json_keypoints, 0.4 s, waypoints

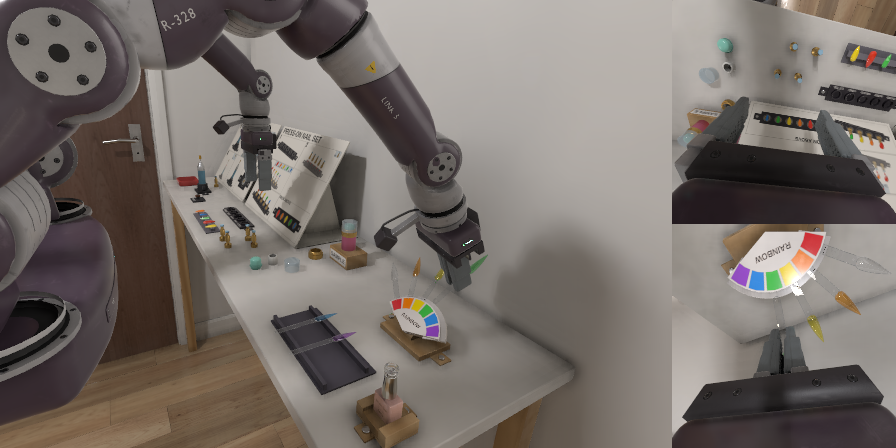R 620 -216 959, 46 4 -89, 14 98 12, 9. L 472 306 1016, 0 0 -100, 0 100 0, 94. Base. Camera 178 -574 1231, 48 81 -33, 86 -50 4
{"right": {"points": [565.1, -220.8, 1065.7, 618.5, -229.9, 957.7, 622.4, -201.8, 961.1]}, "left": {"points": [472.2, 306.4, 1136.4, 472.0, 363.3, 1016.3, 472.0, 249.3, 1016.4]}, "base": [0.0, 0.0, 0.000]}

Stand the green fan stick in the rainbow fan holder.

{"right": {"points": [567.9, -220.1, 1059.8, 621.3, -228.7, 951.8, 625.1, -201.6, 955.0]}, "left": {"points": [472.4, 306.7, 1136.1, 472.3, 363.7, 1016.1, 472.3, 249.7, 1016.1]}, "base": [0.5, 0.5, 0.001]}
